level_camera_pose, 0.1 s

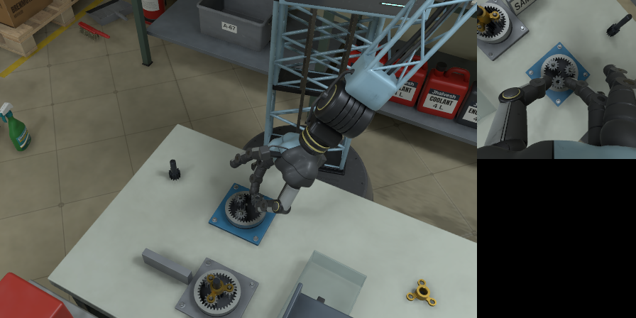R 51 834 587, -52 85 -10, -28 -6 96, 21, tips 0 -20 175, 30 95 176, 0 24 178, -30 95 177. Camera 903, 0 77 64, 100 0 0
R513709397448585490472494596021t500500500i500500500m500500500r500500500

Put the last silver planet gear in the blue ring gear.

R512711397448585490473494596006t500506498i500499500m500491497
